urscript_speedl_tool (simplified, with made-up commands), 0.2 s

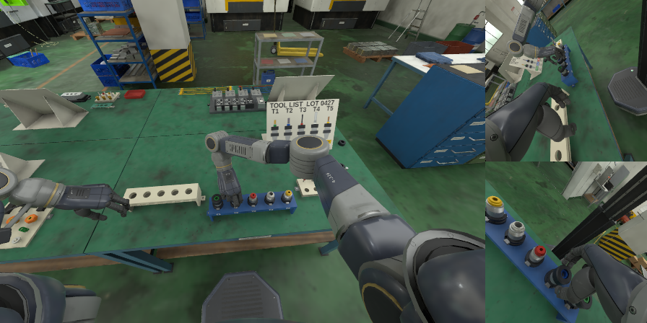R -30 595 317, 0 100 0, 35 0 -94, 46, tips 15 17 124, 24 77 126, 7 77 125, -10 40 66, -21 39 59. L -398 487 195, 0 100 0, -94 0 -34, 40, tips 15 -19 124, 24 -74 125, 7 -74 125, -10 -40 66, -21 -39 60. Base. Camera 740, 0 77 64, 100 0 0

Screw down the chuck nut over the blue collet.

right: speedl(in_tool([0.001, -0.001, -0.002, 0.00, 0.00, 0.00]), a=5)
right: rq_move(159)
right: set_thumb([-0.001, 0.028, 0.000])
right: set_index([0.000, -0.030, 0.000])
right: set_middle([0.000, -0.024, 0.000])
right: set_ring([0.000, 0.000, 0.000])
right: set_little([0.000, 0.000, 0.000])
left: speedl(in_tool([0.000, 0.000, 0.000, 0.00, 0.00, 0.00]), a=5)
left: rq_move(148)
left: set_thumb([0.000, 0.000, 0.000])
left: set_index([0.000, 0.000, 0.000])
left: set_middle([0.000, 0.000, 0.000])
left: set_ring([0.000, 0.000, 0.000])
left: set_little([0.000, 0.000, 0.000])
set_base([0.000, 0.000, 0.00])
